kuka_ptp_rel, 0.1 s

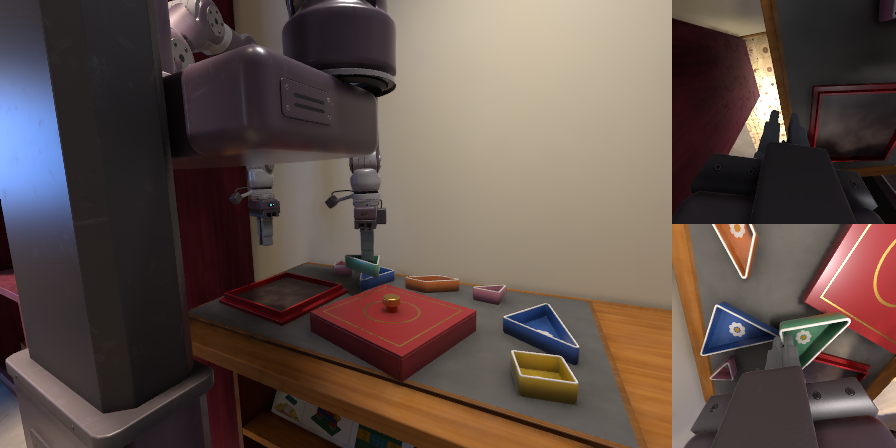R joints -23 50 35 84 -2 10 92, 402 -44 104, 1 0 -100, -93 -38 0, 3. L joints 16 48 33 93 0 6 -35, 393 286 117, 0 0 -100, -33 -95 0, 16. Torso joints 886. Base. Camera -289 -400 300, 83 53 -15, 54 -84 -4

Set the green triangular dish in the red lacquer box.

R: PTP_REL {A1 -3.45, A2 1.36, A3 -0.61, A4 -1.35, A5 0.11, A6 0.56, A7 9.48}
R: GRIP(0.0)
L: PTP_REL {A1 -0.02, A2 0.00, A3 -0.01, A4 -0.01, A5 -0.06, A6 0.02, A7 0.09}
